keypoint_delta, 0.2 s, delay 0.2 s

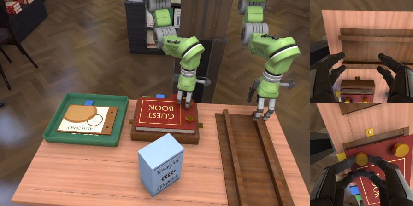R 127 674 710, 0 100 0, -30 0 -96, 22, tips 18 -18 146, 18 20 147, -18 4 141, -18 -5 141. L 394 626 617, -1 100 1, -8 0 -100, 79, tips 18 48 146, 18 -48 146, -18 -48 147, -18 48 146. Base. Camera 1609, 0 69 72, 100 0 0

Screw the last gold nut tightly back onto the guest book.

R503500506504501482495501519t501534480i501449465m500468476r500532476 L500500500499500496500500505t500500500i500500500m500500500r500500500 B500500500
